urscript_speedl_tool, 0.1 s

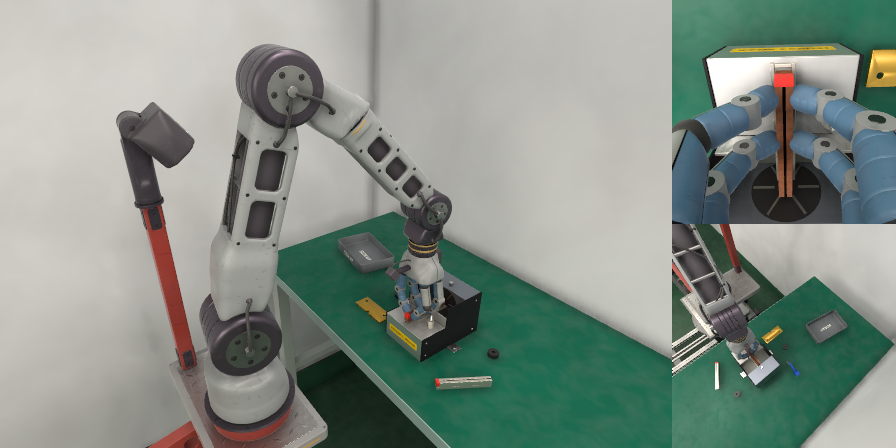R 165 626 792, 0 100 1, -56 -1 83, 5, tips 19 -10 146, 18 11 146, -18 11 146, -18 -10 146. Base. Camera 715, -1 46 89, 100 3 0

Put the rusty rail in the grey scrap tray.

speedl(in_tool([-0.004, 0.006, -0.137, 0.00, 0.00, -0.24]), a=5)
rq_move(255)
set_thumb([0.000, 0.000, 0.000])
set_index([0.000, 0.000, 0.000])
set_middle([0.000, 0.000, 0.000])
set_ring([0.000, 0.000, 0.000])
set_base([0.000, 0.000, 0.00])
